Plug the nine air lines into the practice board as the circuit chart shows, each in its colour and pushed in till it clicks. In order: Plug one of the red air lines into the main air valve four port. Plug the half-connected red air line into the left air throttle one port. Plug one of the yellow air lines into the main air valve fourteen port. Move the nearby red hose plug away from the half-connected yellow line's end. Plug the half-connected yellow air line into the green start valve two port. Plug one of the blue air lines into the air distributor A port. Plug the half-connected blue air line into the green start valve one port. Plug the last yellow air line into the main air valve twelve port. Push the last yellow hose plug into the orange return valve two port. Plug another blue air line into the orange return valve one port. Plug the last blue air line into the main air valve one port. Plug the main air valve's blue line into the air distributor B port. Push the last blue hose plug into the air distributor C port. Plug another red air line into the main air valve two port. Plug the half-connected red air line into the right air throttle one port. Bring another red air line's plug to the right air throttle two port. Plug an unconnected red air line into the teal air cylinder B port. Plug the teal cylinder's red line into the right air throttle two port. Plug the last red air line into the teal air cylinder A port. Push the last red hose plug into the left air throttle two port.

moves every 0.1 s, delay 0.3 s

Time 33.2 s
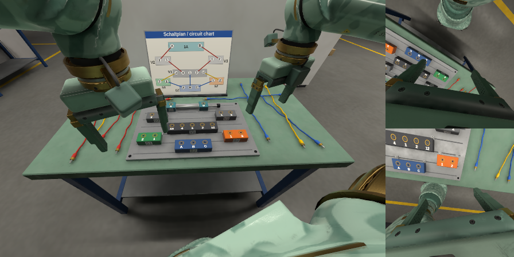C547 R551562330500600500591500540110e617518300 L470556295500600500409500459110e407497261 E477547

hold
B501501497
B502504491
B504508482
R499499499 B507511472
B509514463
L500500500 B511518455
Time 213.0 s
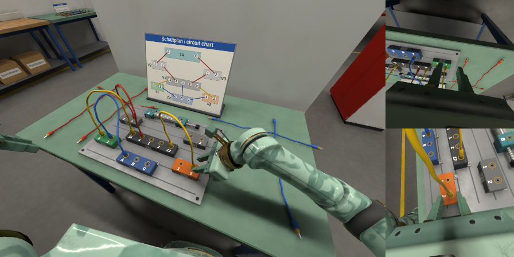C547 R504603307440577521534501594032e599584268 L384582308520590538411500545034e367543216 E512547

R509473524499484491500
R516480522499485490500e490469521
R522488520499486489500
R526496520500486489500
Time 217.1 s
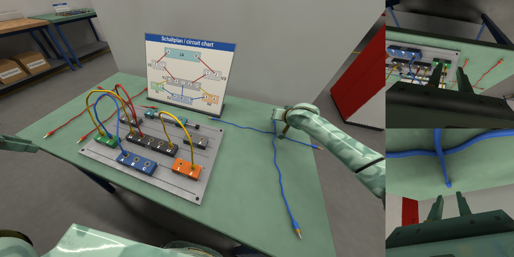C547 R604617378521566573404500527032e609573268 L384582308520590538411500545034e367543216 E512547

R499503500
R500504500
R500505500
R500505500
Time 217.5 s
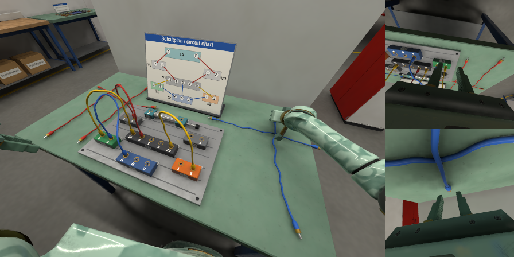C547 R603619378521565573404500528032e608574268 L384582308520590538411500545034e367543216 E512547

R500504499
R500504499
R500505500
R500505500
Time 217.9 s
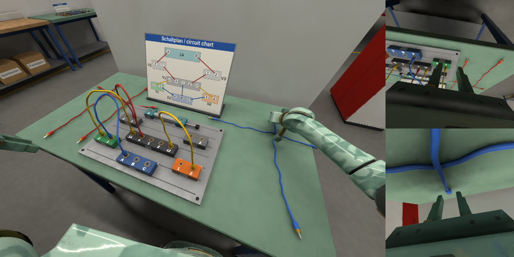C547 R603622378521565573404500528032e607575268 L384582308520590538411500545034e367543216 E512547

R499504500
R500504500
R500504500
R500505500
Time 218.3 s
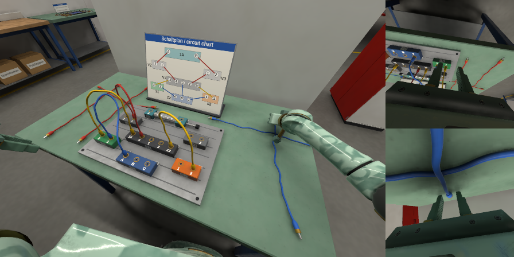C547 R603624378521565573404500528032e606575269 L384582308520590538411500545034e367543216 E512547

R500500500
hold
hold
hold
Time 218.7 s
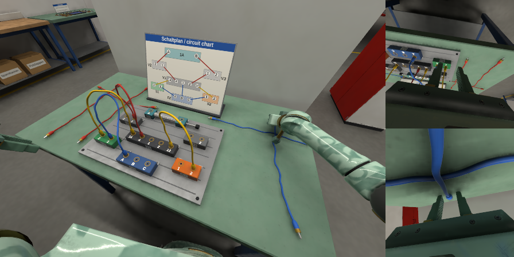C547 R603625379521564573404500528032e606576269 L384582308520590538411500545034e368543216 E512547

hold
hold
R500500500500500500468
hold
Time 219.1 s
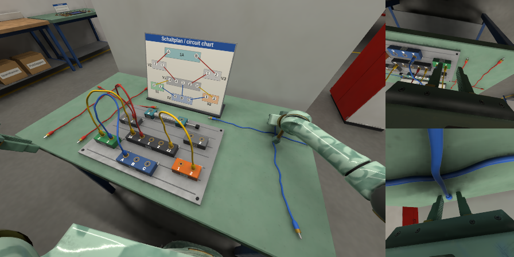C547 R603625378521565573404500528032e606576269 L384582308520590538411500545034e367543216 E512547

hold
hold
hold
hold
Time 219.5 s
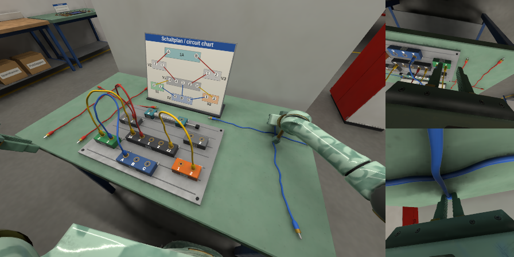C547 R603625378521565573404500528013e606576269 L384582308520590538411500545034e367543216 E512547

R500488499497500501500
R499476498494500502500
R494469496491498502500
R487468494490494502500
R478471491490489502500
R470474489490486502500
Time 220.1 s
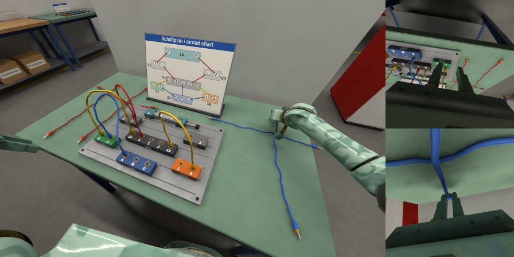C547 R601616378519571568404500527013e608571270 L384582308520590538411500545034e367543216 E512547

R465476488490484501500
R464477488490483500500
R464478488490483500500
R465478488490483500500
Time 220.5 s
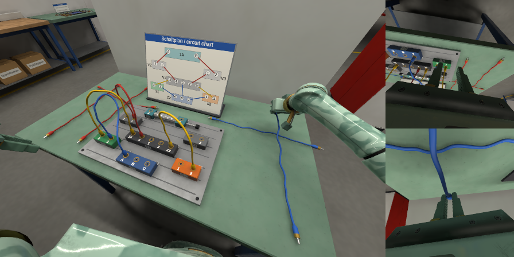C547 R590604373505581559400500508013e610564272 L384582308520590538411500545034e367543216 E512547

R465477487490483499500
R465477487490484498500
R466477487491484498500
R467476487491483497500
